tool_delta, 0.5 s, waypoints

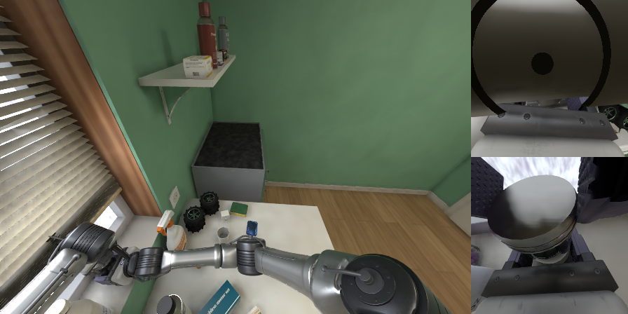R -429 624 199, -93 36 2, 3 1 100, 60. L -433 540 201, -48 87 13, 28 1 96, 62. Base. Camera 811, 0 60 80, 100 0 0

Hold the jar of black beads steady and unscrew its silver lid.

R500500500500500499490 L500498499539500430515 B500500500
